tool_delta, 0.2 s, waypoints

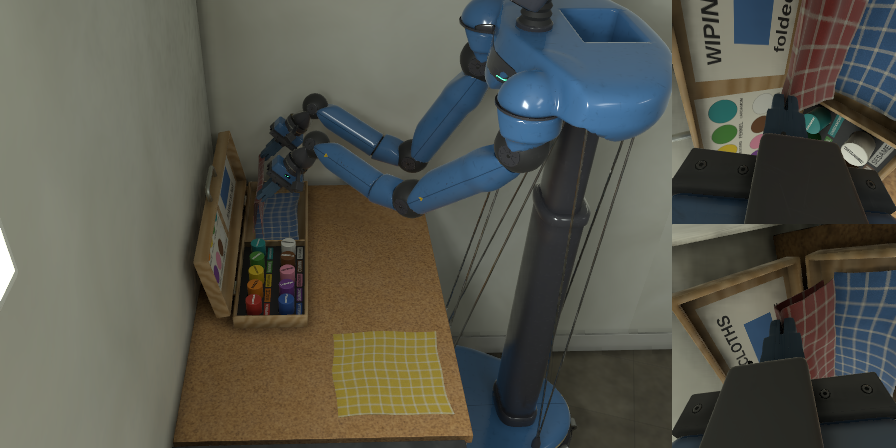R -208 1166 1898, -69 73 -2, 73 69 2, 2. L -201 1166 1680, -69 72 -3, 72 69 2, 2. Base. Camera 2154, 0 60 80, 100 -1 0

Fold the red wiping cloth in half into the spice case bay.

R500493512501500500498 L500493512500500500498 B500500500
